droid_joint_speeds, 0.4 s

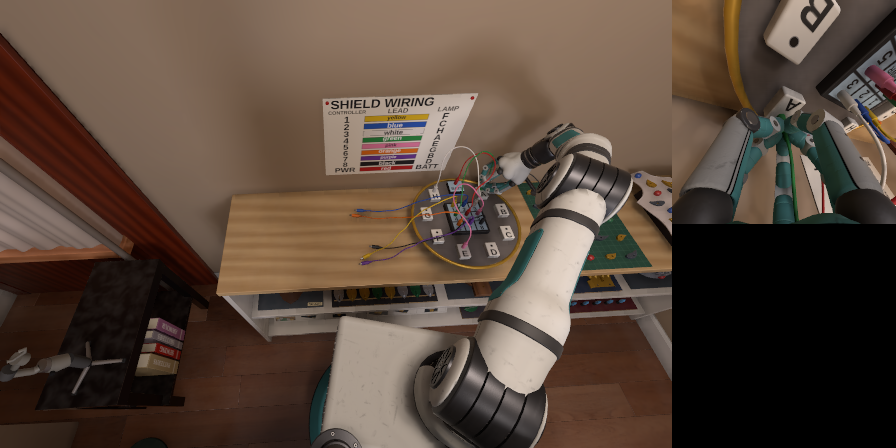R joints 25 69 50 27 70 -120, 728 -194 94, 7 43 -90, 9 89 44, 5, tips 0 -11 143, 11 -4 143, 6 9 143, -6 8 143, -10 -3 143. Torso joints 732. Base. Camera 11 197 864, 53 9 -85, 16 -99 0

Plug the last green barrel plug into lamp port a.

[0.00, -0.01, 0.02, 0.00, -0.01, -0.01, 0.80, 0.000, -0.043, 0.022, 0.054, -0.018, 0.030, 0.034, 0.049, 0.030, -0.036, 0.049, 0.030, -0.057, -0.020, 0.030, 0.001, 0.000, 0.000, 0.000]
